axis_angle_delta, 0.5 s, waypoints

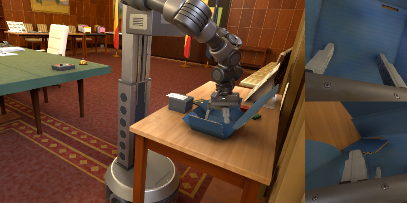R 556 -138 98, 26 3 -97, -96 -10 -26, 0. L 476 -42 18, 4 -38 -92, -99 -11 0, 80. Base. Camera 781 -1012 469, -55 76 -35, 79 61 7

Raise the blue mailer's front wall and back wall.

right position: -2.8 -0.5 -1.9; rotation: -0.08 0.99 0.10 1.0
left position: 0.1 0.0 -0.6; rotation: 0.82 -0.57 0.02 0.3; gripper: 8.0
base: 0.0 0.0 0.0
